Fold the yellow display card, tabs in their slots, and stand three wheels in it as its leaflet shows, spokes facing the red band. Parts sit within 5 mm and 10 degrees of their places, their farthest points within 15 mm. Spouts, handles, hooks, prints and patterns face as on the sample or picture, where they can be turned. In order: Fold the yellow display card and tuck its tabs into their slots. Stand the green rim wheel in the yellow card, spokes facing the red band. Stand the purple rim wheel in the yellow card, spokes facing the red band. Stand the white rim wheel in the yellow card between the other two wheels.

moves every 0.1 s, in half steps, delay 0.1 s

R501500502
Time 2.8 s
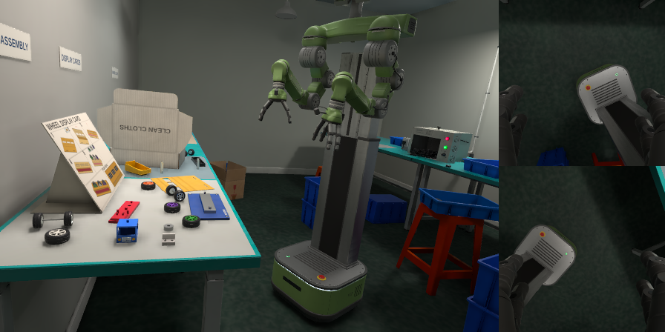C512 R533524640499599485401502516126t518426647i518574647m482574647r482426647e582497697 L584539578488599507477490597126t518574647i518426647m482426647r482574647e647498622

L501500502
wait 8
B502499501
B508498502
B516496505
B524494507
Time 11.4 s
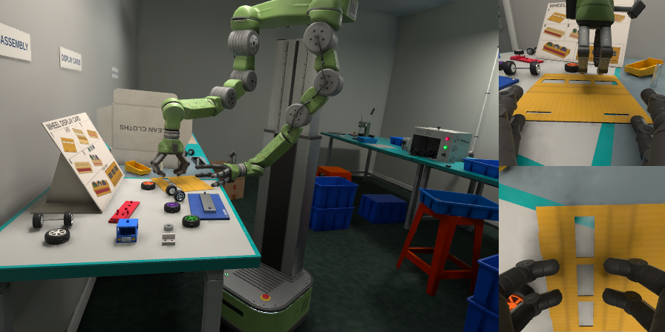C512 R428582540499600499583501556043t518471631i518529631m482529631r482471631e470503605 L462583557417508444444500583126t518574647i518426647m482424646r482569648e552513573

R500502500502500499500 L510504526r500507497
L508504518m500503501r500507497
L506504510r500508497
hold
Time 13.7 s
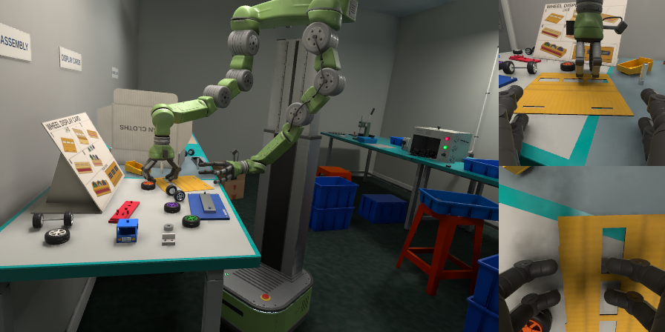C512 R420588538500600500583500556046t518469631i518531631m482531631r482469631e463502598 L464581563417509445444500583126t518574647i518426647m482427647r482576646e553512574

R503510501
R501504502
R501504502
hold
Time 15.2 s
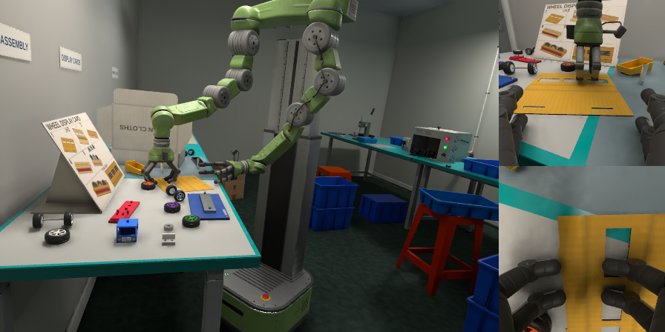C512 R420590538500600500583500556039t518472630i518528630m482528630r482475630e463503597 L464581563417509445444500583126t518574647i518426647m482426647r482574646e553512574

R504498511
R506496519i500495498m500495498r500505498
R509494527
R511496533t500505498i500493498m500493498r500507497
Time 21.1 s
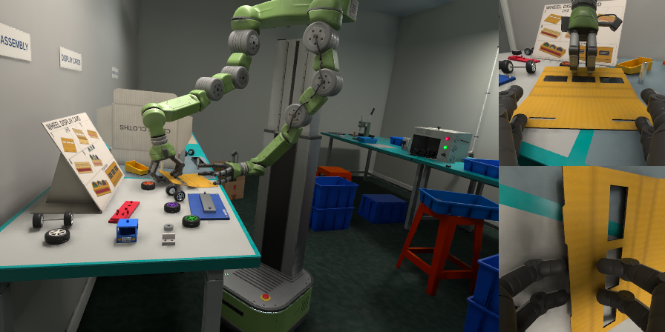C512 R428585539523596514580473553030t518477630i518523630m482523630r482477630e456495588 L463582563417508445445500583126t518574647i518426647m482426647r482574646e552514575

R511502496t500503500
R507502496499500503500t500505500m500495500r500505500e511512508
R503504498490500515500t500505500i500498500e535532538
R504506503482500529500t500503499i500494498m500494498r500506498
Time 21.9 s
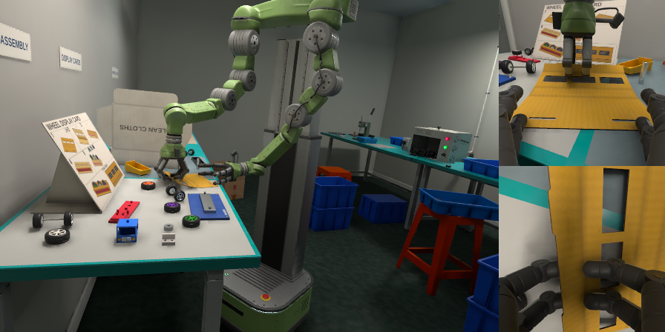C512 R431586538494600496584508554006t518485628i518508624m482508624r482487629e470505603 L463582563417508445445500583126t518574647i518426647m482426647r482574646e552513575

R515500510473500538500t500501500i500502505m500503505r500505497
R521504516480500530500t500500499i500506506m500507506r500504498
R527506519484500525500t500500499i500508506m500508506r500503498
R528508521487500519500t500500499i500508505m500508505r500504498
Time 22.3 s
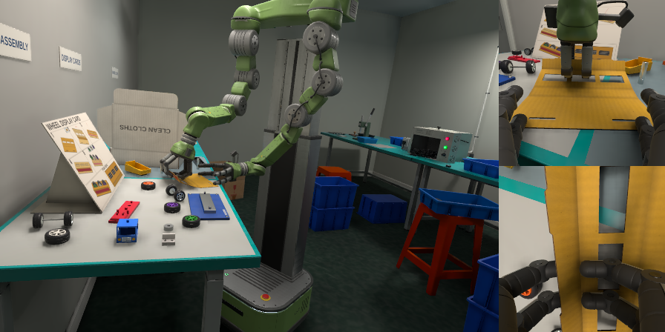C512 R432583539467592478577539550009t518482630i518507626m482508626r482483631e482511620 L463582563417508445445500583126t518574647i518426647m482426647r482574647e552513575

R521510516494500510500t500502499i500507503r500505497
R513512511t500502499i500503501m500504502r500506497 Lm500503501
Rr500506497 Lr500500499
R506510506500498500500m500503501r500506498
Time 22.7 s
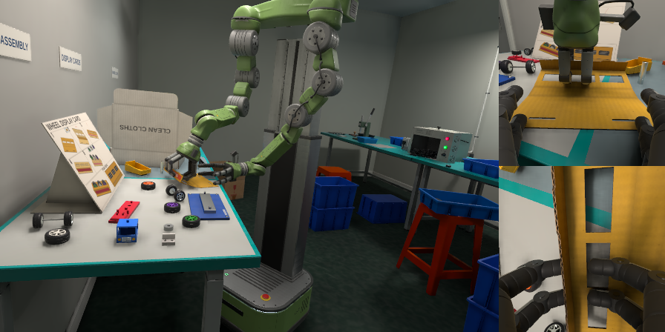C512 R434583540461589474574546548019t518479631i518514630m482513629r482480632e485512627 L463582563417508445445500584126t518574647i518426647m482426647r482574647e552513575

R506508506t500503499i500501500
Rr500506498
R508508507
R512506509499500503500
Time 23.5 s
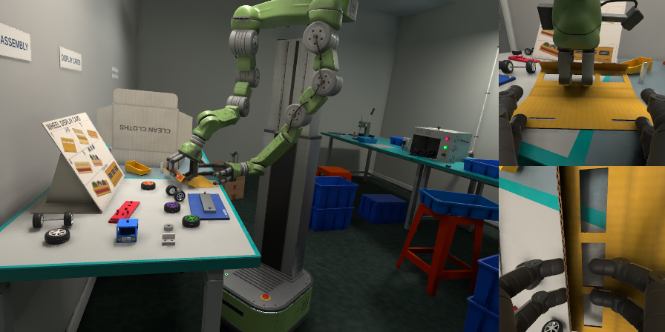C512 R435583541460587473573548548022t518477632i518515630m482516630r482477633e486512629 L463582563417508445445500583126t518574647i518426647m482426646r482574646e552513575

Lr500500501
hold
R509510508
R512510509
R512510509
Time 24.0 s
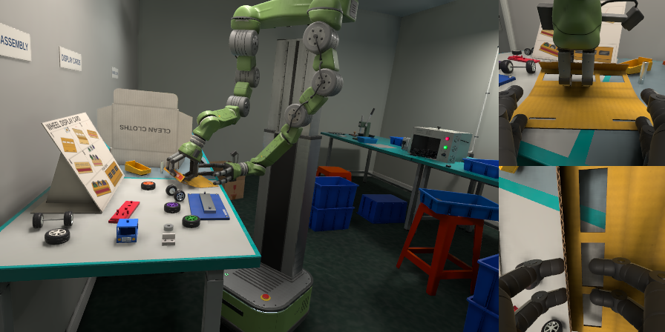C512 R435583541460587473573549548022t518477633i518515630m482516630r482477633e486512629 L463582563417508445445500583126t518574647i518426647m482426646r482574647e552513575

Ri500499500m500499499r500510496 Lm500503502
Rt500506497m500498499
Ri500498499r500511495
R509506508500502500500t500505498i500499500m500499500r500508497
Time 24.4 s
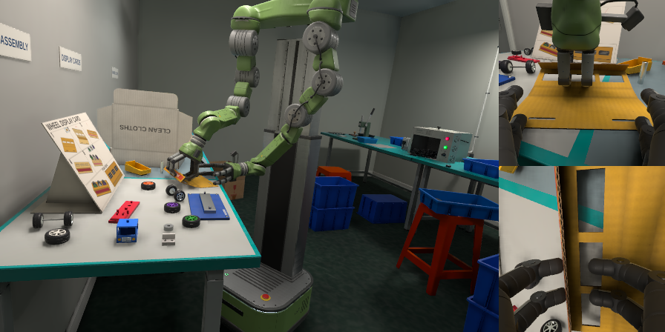C512 R436583541460587472573549548022t518476633i518514630m482515630r482476634e486512630 L463582563417508445445500583126t518574647i518426647m482426647r482574647e552513575

R510494510t500501499i500501500m500501500r500502499
R517482513501500502500t500499500m500502500r500499500
R524474518503500498500t500499500i500503500m500503500r500498500 Lr500500499
R531472522505500493500t500499499i500503500m500503500r500499499
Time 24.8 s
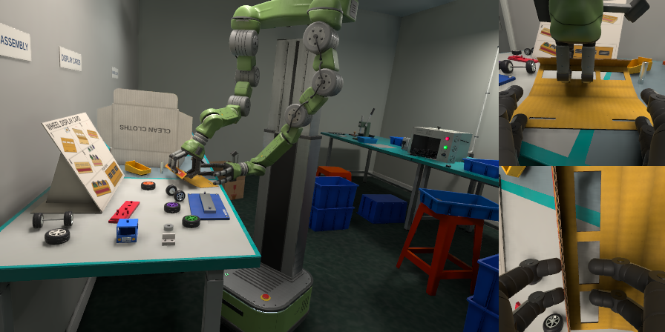C512 R438580543459587472573550547026t518473634i518515630m482515630r482473634e486511632 L463582563417508445445500583126t518574647i518426647m482426647r482574647e552513575

R534478524507500492500t500498499i500495498m500496499r500499499
R538488527507500492500t500508496i500484493m500485493r500513495
R539498528505500493500t500518492i500476485m500476485r500527488
R543508531505500493500t500520492i500481487m500480487r500529487
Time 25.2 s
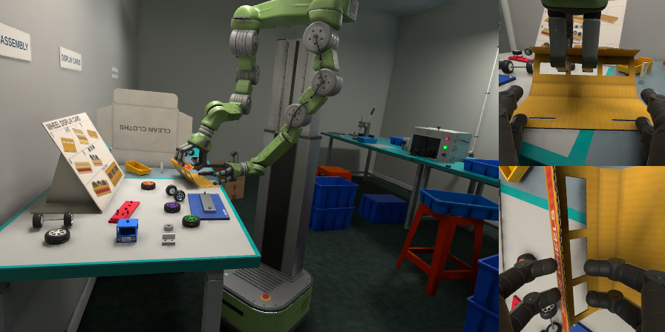C512 R445573547463589475575545549020t518470633i518506626m482507626r482471633e488509636 L463582563417508445445500583126t518574647i518426647m482426647r482574646e551514575

R542518529506500494500t500512495i500491496m500491497r500520490
R534518524504500495500t500507497i500494504m500495505r500512493 Lr500500501
R526520518504500495500t500503499i500498507m500499508r500506497
R521524516505500493500t500499500i500500504m500500504r500502498
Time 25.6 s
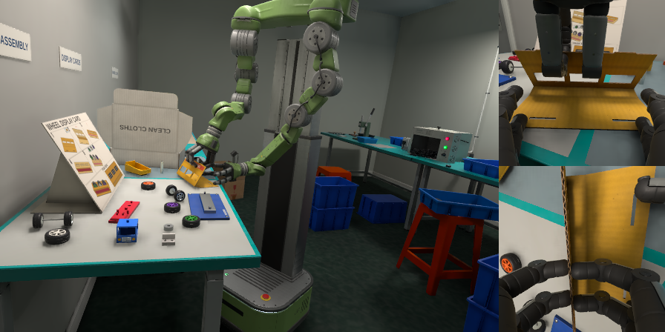C512 R453576553466591477576541550000t518482629i518498624m482498624r482483629e488508641 L463582563417508445445500583126t518574647i518426647m482426647r482574646e551514575

R517526513506500490500t500497501i500501501m500501501r500499500
R512526509508500489500t500497502i500502501m500502500r500497501 Lm500503500
R506518506t500497502m500502501r500497501
R501508502i500502501m500503501
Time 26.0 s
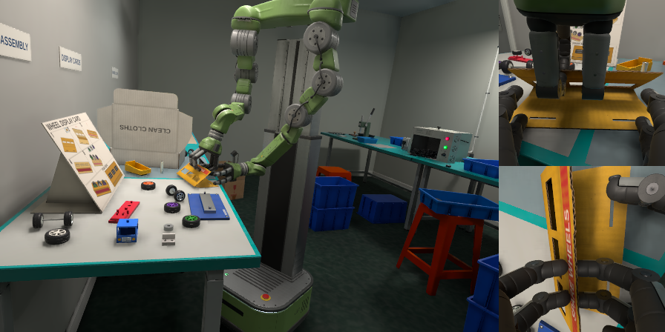C512 R456580555471594480579535551005t518479630i518500627m482500627r482479630e488509642 L463582563417508445445500583126t518574647i518426647m482427647r482574647e552514575

Ri500502501m500503501r500498500
Rt500504501i500497502m500498502r500504500 Lr500499500
Ri500497501m500498502r500504500
Rt500503500 Lm500503502
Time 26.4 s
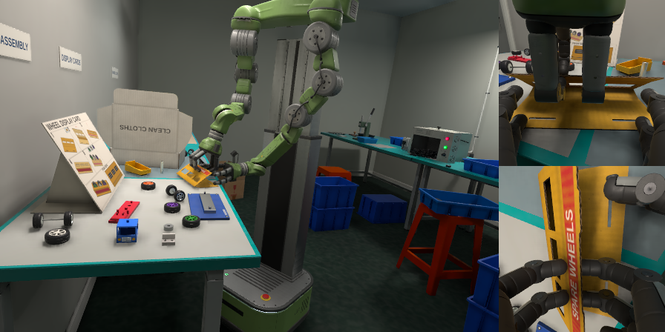C512 R457580555471594481579535551006t518479631i518501630m482502629r482479630e488509642 L463582563417508445445500584126t518574647i518426647m482426646r482574647e552514575

Rr500501500
Ri500498500 Lm500503502
Rt500501500i500499500m500499500
Rt500499500i500501500m500501500r500499500
hold
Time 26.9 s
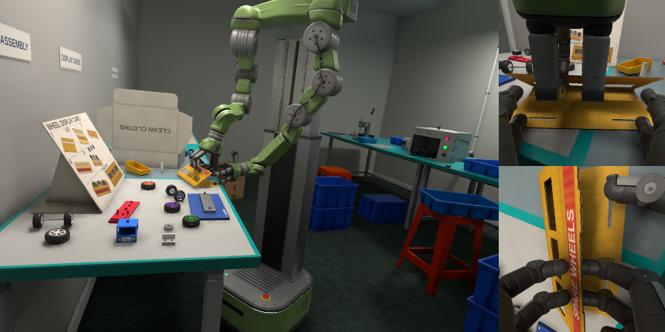C512 R457580555471594481579535551005t518480631i518501631m482502630r482480630e488509642 L463582563417508445445500583126t518574647i518426647m482426647r482574647e552514575

Rt500498500i500502499m500502499r500498500
Rt500497501i500503500m500503500r500497500
Rt500495501i500506500m500506500r500494500
Rt500490500i500516500m500516500r500488500
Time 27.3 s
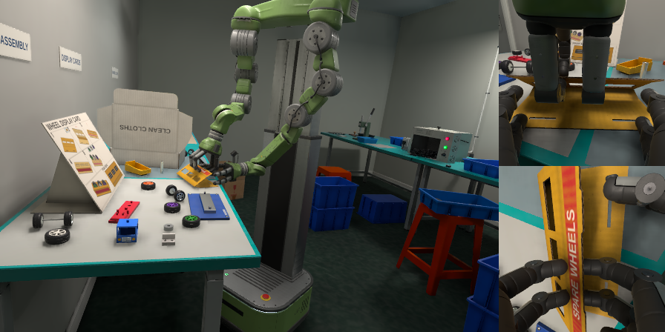C512 R457580555471594481579534551009t518479630i518503630m482504630r482479630e488509642 L463582563417508445445500583126t518574647i518426647m482426647r482574647e551514575

Rt500484502i500524500m500524500r500481508
Rt500483505i500522500m500521500r500488508
Rt500486506r500496504
Rt500490506r500503499 Lm500503501
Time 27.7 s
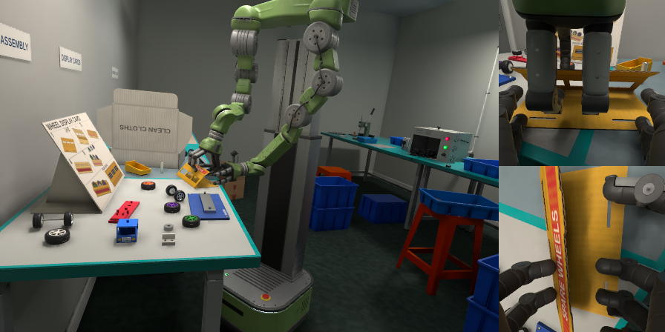C512 R457580555471594481579535551043t518465631i518525631m482525630r482461637e488509642 L463582563417508445445500583126t518574647i518426647m482426647r482574647e551514575

Rt500501502i500495499m500496499r500506499
Rt500507500i500490498m500491498r500509499 Lm500502500
hold
Rt500504499r500507498
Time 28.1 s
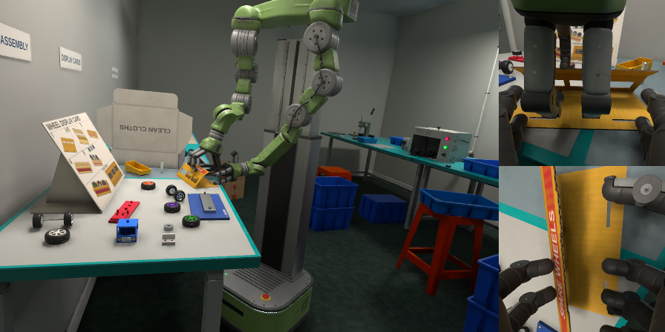C512 R457580555471594481579535551043t518467632i518525630m482526630r482465637e488509642 L463582563417507445445500583126t518574647i518426647m482426647r482574647e551514575

Rt500502499i500497499m500496499r500505497
Rt500505498i500493499m500493499r500507492
Rt500503499i500495500m500495500r500505494 Lm500502501
Rt500502501
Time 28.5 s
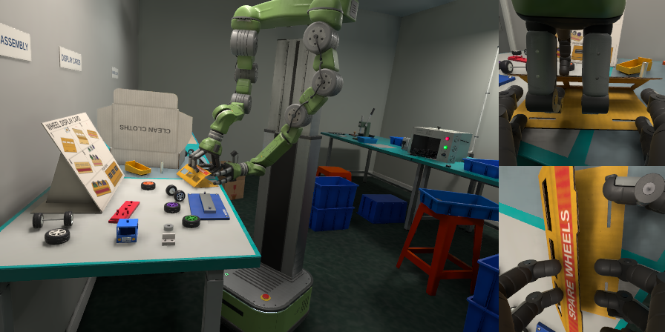C512 R457580555471594481579535551029t518474629i518519628m482519628r482473633e488509642 L463582563417508445445500583126t518574647i518426647m482426646r482574647e552514575

Rt500496501i500511502m500511502r500498500
Rt500498501i500509502m500508502r500500501
Rt500494503i500512502m500512502r500495502
Rt500493503i500508501m500508501r500494501
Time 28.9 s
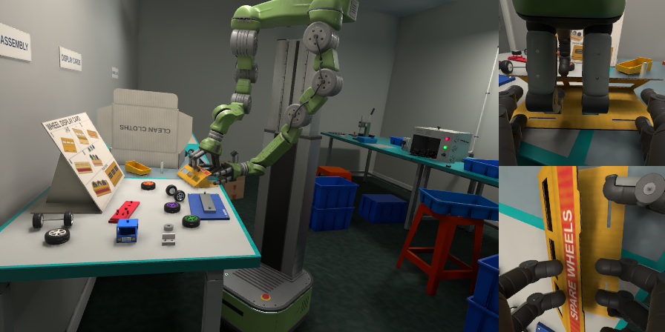C512 R457580555471594481579534551033t518474629i518523630m482523630r482474629e488509642 L463582563417508445445500583126t518574647i518426647m482426646r482574647e552514575

Rt500492503
Rt500493503 Lm500502502
Rt500495502r500499500
Rt500497501
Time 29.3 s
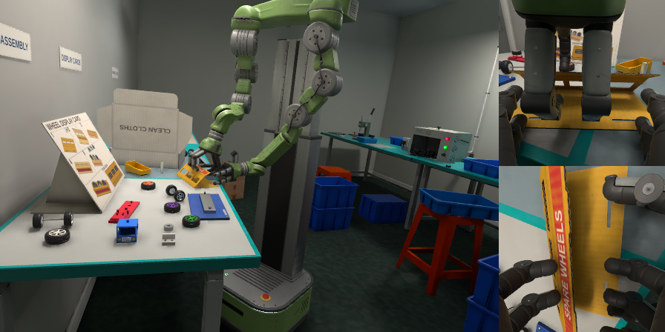C512 R457580555471594481579535551046t518468631i518530631m482531631r482469631e488509642 L463582563417508445445500583126t518574647i518426647m482426647r482574647e551514575

Rr500501500 Lm500503501
R493500495498498501500
R482490489495498507500t500499501 Lm500503500
R474482482490500515500t500499501r500502500
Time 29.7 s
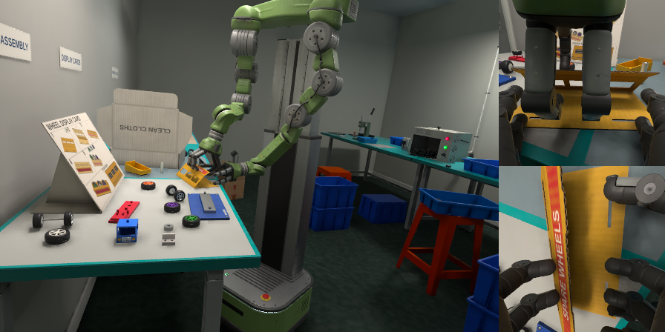C512 R456580555471594480578535551047t518467631i518531631m482531631r482468631e488509642 L463582563417508445445500583126t518574647i518426647m482426647r482574647e551514575

R469482478487500519500
R467482477487500519500t500501500
R470484480488500516500t500502499
R480490486492500511500t500502499
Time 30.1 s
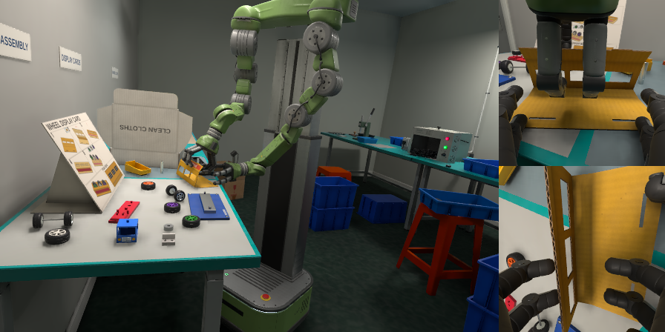C512 R450575551459587473573549548048t518467632i518531631m482531631r482469631e488509643 L463582563417508445445500583126t518574647i518426647m482426646r482574647e552514575

R492496493497500506500r500499500 Lm500502501
Rt500501500
R497500499
hold
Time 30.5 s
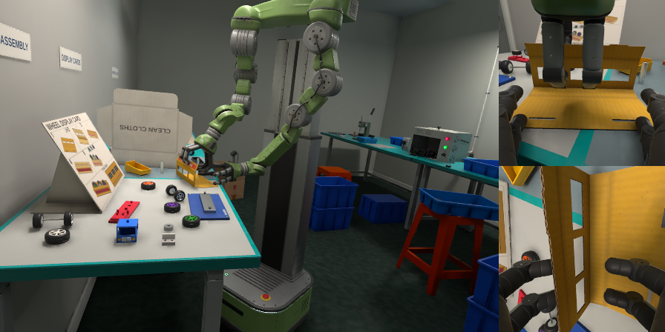C512 R447574549455584470570554546046t518469631i518531631m482531631r482469631e488510643 L463582563417508445445500583126t518574647i518426647m482426646r482574647e552514575

R499500498
hold
hold
R499502498
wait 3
R493502495506500490500t500504500i500494500m500494500r500506500
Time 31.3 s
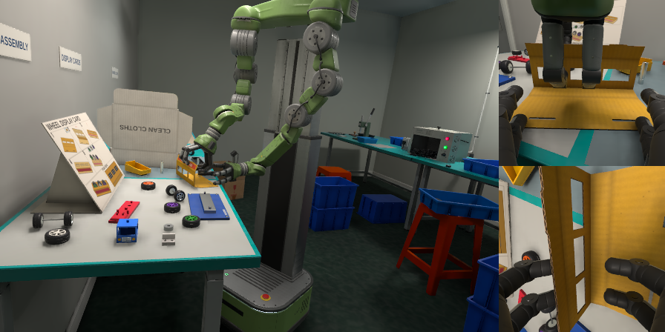C512 R447574549455584470570554546046t518469631i518531631m482531631r482469631e488510642 L463582563417508445445500583126t518574647i518426647m482426646r482574647e552514575

R486502492513500481500t500510500i500489500m500489500r500511500
R484504488516500475500t500512500i500488500m500488500r500512500 Lm500503502
R484506488518500474500t500507497i500489495m500490495r500511495
R487504489516500475500t500513493i500480488m500480488r500520488
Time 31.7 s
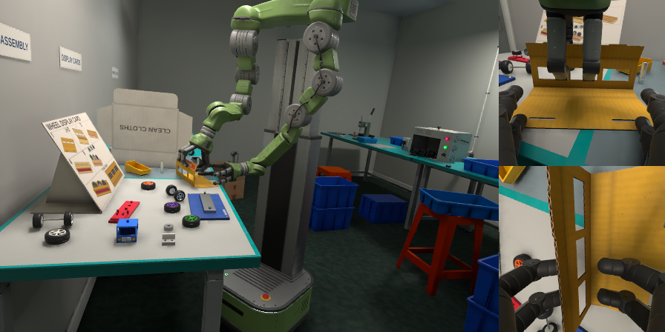C512 R445575548465591476576542550028t518478631i518522631m482522631r482478631e488509636 L463582563417508445445500583126t518574647i518426647m482426647r482574647e552514575

R491504492513500479500t500518489i500474482m500474482r500526482 Lm500503501
R493504495510500485500t500516492i500480488m500479488r500521488 Lr500500501
R495504498507500492500t500491507i500512509m500512510r500490509
R497502499504500495500t500488508i500515510m500515511r500488510
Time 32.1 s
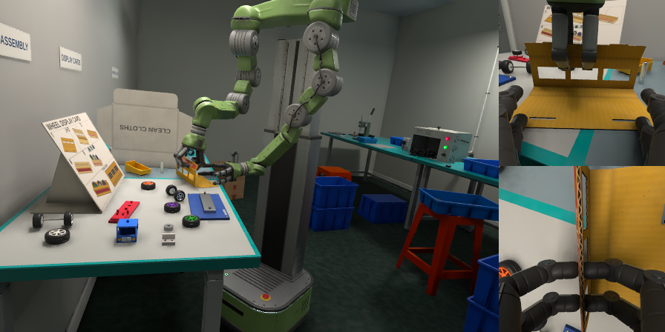C512 R443576546480597486581525553000t518492624i518507623m482507622r482491623e484508626 L463582563417508445445500583126t518574647i518426647m482426647r482574647e551514575

Rt500487507i500517509m500517510r500485509 Lr500499500
Rt500496501i500506502m500506502r500494502
Rt500501499i500499499m500499498r500501499 L500500500500500500500
Lr500500499
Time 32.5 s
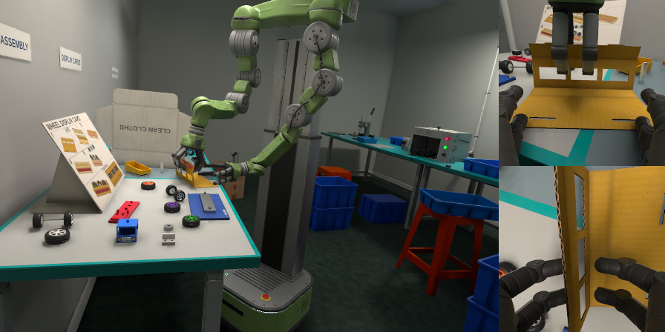C512 R443576546482598487582522553026t518479632i518521632m482521633r482479633e484508625 L463582563417508445445500583126t518574647i518426647m482426647r482574647e552514575

Rm500498499 Lm500502500
Rt500501500 L500502500
hold
hold
R496500500502500499500
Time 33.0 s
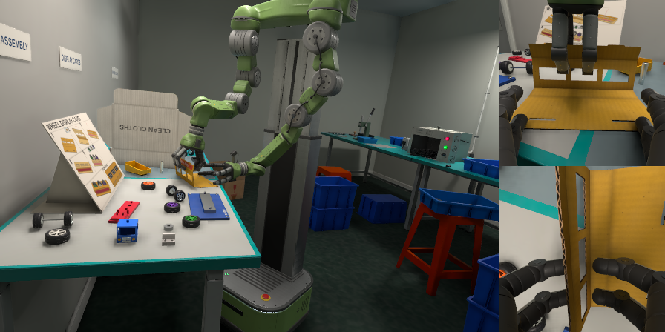C512 R443576546482598487582522553021t518482631i518519631m482518631r482481631e484508625 L463582563417508445445500583126t518574647i518426647m482426646r482574646e552513575

R491500496 L503502501501500497500r500500501
R486498492503500496500 L502506499
R482500489505500493500 L502510499m500501501
R476506486506500490500
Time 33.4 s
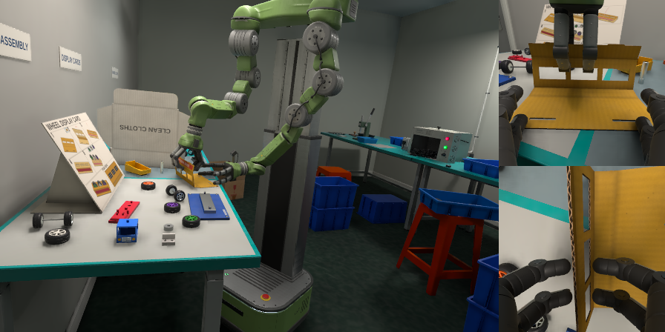C512 R441576545483598489582520554021t518482631i518519631m482518631r482481631e482508622 L463582563417508445445500583126t518574647i518426647m482427646r482574647e552513575

R471512482508500489500 L503510498
R470518480509500488500
R473522481508500486500
R475524484508500489500 Lr500500499
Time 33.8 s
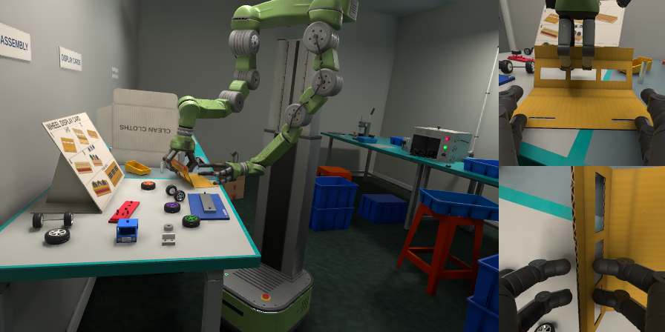C512 R436579542492599494583510555021t518482631i518519631m482519631r482482631e477507612 L463582563417508445445500583126t518574647i518426647m482426647r482574647e552513575

R479524487505500493500
R485522490
R493520495497500506500 Lr500501500
R498512501486500524500i500499500 Lm500503501r500501500
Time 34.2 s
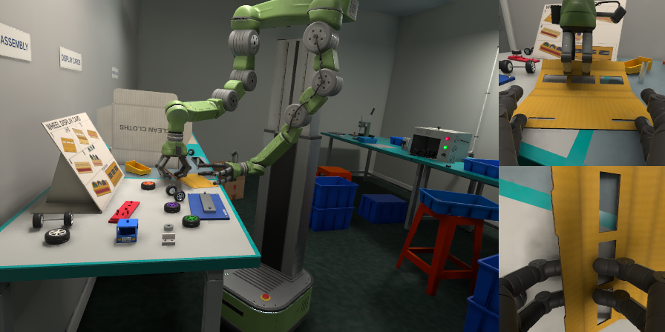C512 R431584539498600499584502555021t518482631i518519631m482519631r482482631e471506605 L463582563417508445445500583126t518574647i518426647m482426647r482573646e551513575

R508502507475500537500i500499500
R513498511473500538500i500499499
R517500513477500533500t500501499r500501499
R521502516481500527500i500501500
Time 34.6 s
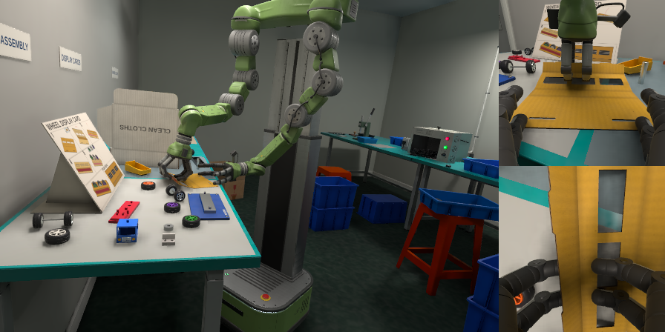C512 R432585539476596484580528553020t518481631i518517630m482517630r482481631e479510617 L463582563417508445445500583126t518574647i518426647m482426647r482574646e551513575

R523502517485500522500i500501501
R524504518490500515500t500503498r500503498
R524506518495500507500t500504498m500502501r500505498
R518508515499500503500t500506498m500501500r500506498
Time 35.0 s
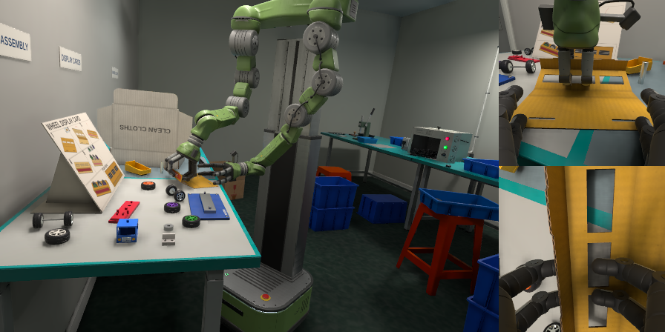C512 R435583541461588474574547548024t518478632i518518630m482518631r482478632e485513628 L463582563417508445445500583126t518574647i518426647m482426646r482574647e551513575

Rt500507498r500507498 Lr500501500
Rt500508497r500508497
Rt500509497r500509497
R508512509500500500500r500510497
